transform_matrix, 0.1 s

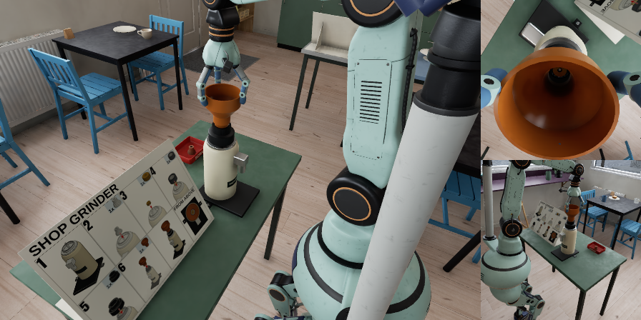R 385 -107 378, -1 0 -100, 99 16 -1, 97, tips 0 -61 147, 47 27 147, -47 26 146. Base. Camera 35 508 742, 32 -70 -64, -89 -46 6
matrix: -0.164 0.986 -0.008 0.385 0.986 0.164 -0.003 -0.107 -0.002 -0.008 -1.000 0.378; gripper: 0.097; thumb: 0.000 -0.061 0.147; index: 0.047 0.027 0.147; middle: -0.047 0.026 0.146
base: 0.000 0.000 0.000

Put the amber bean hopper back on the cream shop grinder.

matrix: -0.164 0.986 -0.006 0.385 0.986 0.164 -0.003 -0.107 -0.002 -0.007 -1.000 0.373; gripper: 0.082; thumb: 0.000 -0.039 0.146; index: 0.019 0.010 0.142; middle: -0.019 0.007 0.140
